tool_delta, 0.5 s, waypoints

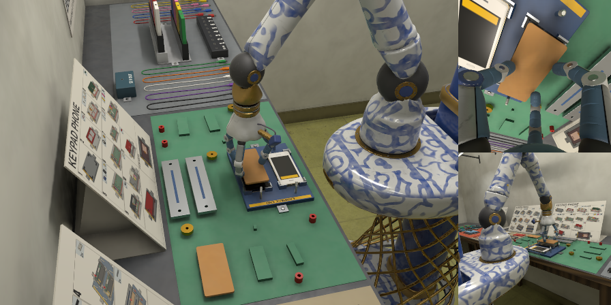R 34 710 869, 0 100 1, -97 1 -22, 59, tips 0 -40 146, 31 20 146, -31 20 146. Base. Camera 768, -1 62 79, 100 1 0

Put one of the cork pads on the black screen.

R501499511500501500485t500503499i499498500m501498500 B500500500
